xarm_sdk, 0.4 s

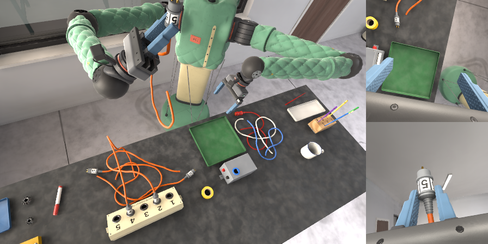R 847 -82 1725, -28 62 73, 91 41 0, 27. L 617 151 1235, 21 -31 -93, -82 -57 0, 110. Camera 1223 -14 1986, -51 0 -86, -18 98 11
right.set_servo_cartesian([846.6, -82.0, 1725.5, 0.2, -43.1, -65.9])
right.set_gripper_position(212)
left.set_servo_cartesian([617.5, 150.6, 1235.3, 180.0, -22.0, -55.2])
left.set_gripper_position(850)

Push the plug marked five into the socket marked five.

right.set_servo_cartesian([845.8, -81.1, 1725.0, 0.1, -43.0, -65.8])
right.set_gripper_position(0)
left.set_servo_cartesian([617.2, 148.7, 1234.7, 180.0, -22.0, -55.3])
